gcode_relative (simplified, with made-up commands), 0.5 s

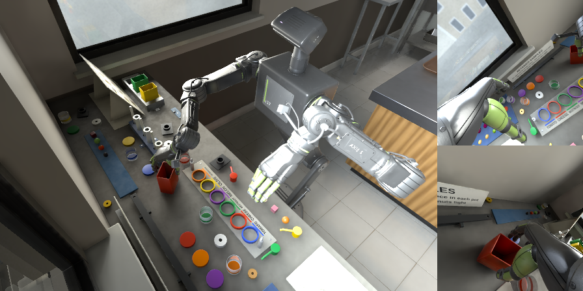R 599 -49 110, -1 -1 -100, 72 -70 0, 75, tips 15 2 125, 23 91 126, 6 91 125, -10 40 66, -21 39 60. L 423 329 348, 0 0 -100, -100 1 0, 96, tips 15 12 123, 21 -106 124, 4 -106 125, -13 -107 122, -28 -104 102. Base. Camera 774 619 962, -37 -58 -73, -85 53 1

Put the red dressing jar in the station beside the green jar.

T1 G91 G1 X0.1 Y-0.6 Z-5.6 A0.0 B0.0 C0.0 S61.5
T1 M100 (thumb) 0.1 2.8 0.0
T1 M100 (index) 0.0 -4.5 0.0
T1 M100 (middle) -0.1 -6.1 0.0
